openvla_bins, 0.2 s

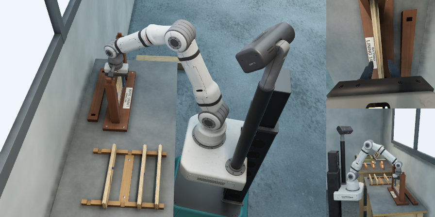R -227 -126 1567, -2 65 76, -100 -5 2, 41. Base. Camera 1242, 1 -65 -76

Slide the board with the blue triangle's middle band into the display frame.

130 111 106 128 128 128 96 128 128 128
